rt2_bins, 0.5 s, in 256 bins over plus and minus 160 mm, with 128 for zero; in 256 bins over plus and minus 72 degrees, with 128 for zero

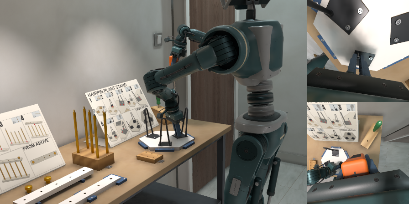R 545 -213 341, 30 7 -95, 27 -96 1, 42. L 406 -22 41, -11 -18 -98, 86 -50 0, 10. Base. Camera -540 1491 647, 57 -79 -24, -82 -58 -4

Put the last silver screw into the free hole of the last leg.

0 128 128 128 128 128 128 181 128 128 121 128 128 128 254 128 128 128
